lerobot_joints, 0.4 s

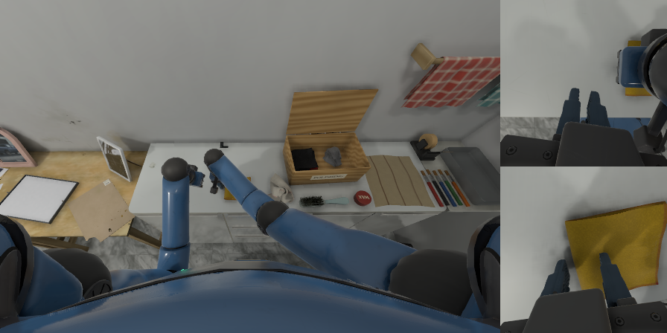R joints -40 34 52 -5 -90 40, 500 110 23, 0 -11 -99, -1 -99 11, 42. L joints 0 -3 125 0 -103 -10, 456 217 140, 31 0 -95, -17 -98 -6, 14. Torso joints 717. Base. Head 0 58. Camera 99 0 832, 53 0 -85, 0 -100 0
{"right_j1.pos": -39.8, "right_j2.pos": 33.9, "right_j3.pos": 52.2, "right_j4.pos": -4.6, "right_j5.pos": -90.2, "right_j6.pos": 40.4, "right_grip.pos": 45, "left_j1.pos": 0.3, "left_j2.pos": -3.3, "left_j3.pos": 124.5, "left_j4.pos": 0.0, "left_j5.pos": -103.2, "left_j6.pos": -10.5, "left_grip.pos": 14, "t1.pos": 717.4, "forward.pos": 0.0, "left.pos": 0.0, "turn_left.pos": 0.0, "pan.pos": 0.1, "tilt.pos": 57.9}

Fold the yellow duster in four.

{"right_j1.pos": -39.8, "right_j2.pos": 33.9, "right_j3.pos": 51.6, "right_j4.pos": -4.6, "right_j5.pos": -89.5, "right_j6.pos": 40.5, "right_grip.pos": 45, "left_j1.pos": 0.3, "left_j2.pos": -3.3, "left_j3.pos": 124.5, "left_j4.pos": 0.1, "left_j5.pos": -103.2, "left_j6.pos": -10.5, "left_grip.pos": 14, "t1.pos": 717.3, "forward.pos": -0.1, "left.pos": 0.0, "turn_left.pos": 0.0, "pan.pos": 0.1, "tilt.pos": 57.9}
